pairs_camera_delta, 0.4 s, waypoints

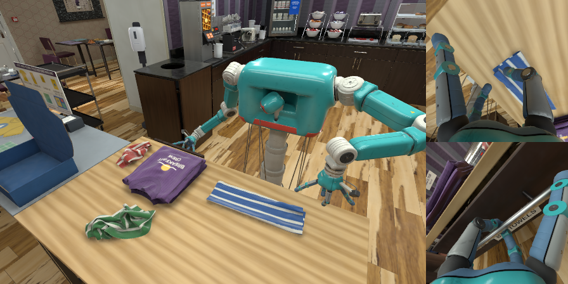R -205 53 1509, -52 60 -61, 11 76 65, 0, tips 0 1 119, 97 0 107, 0 9 122, -90 0 113. L 403 206 819, 2 83 55, -34 53 -78, 33, tips 0 23 123, 91 0 113, 0 -23 123, -96 0 108. Base. Camera 1590, -2 -83 -55

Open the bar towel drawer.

R: position x=+8 y=-9 z=+13 rotation rx=+0.5 ry=+0.3 rz=-0.5 thumb thumb_x=+0 thumb_y=+14 thumb_z=-11 index index_x=-5 index_y=+0 index_z=+5 middle middle_x=+0 middle_y=-31 middle_z=-26 ring ring_x=+5 ring_y=+0 ring_z=+4 | L: position x=+0 y=-1 z=+0 grip=-1 thumb thumb_x=+0 thumb_y=+0 thumb_z=+0 index index_x=+4 index_y=+0 index_z=-3 middle middle_x=+0 middle_y=+0 middle_z=+0 ring ring_x=+0 ring_y=+0 ring_z=+0 | base forward=+0 left=+0 turn_left=+0.0
